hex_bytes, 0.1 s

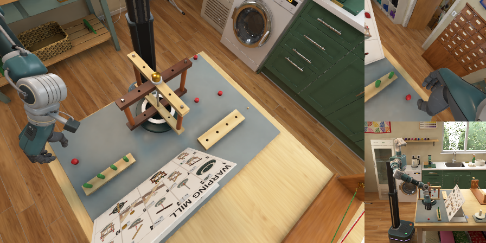R -339 566 145, 1 100 2, -59 2 -81, 34, tips 15 22 124, 21 71 125, 4 71 125, -12 72 122, -28 74 110. Base. Camera 726, 8 91 41, 100 -9 0

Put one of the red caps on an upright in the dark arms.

7F6829923800800800A49800800800800800800800800800800800800800800800800800800
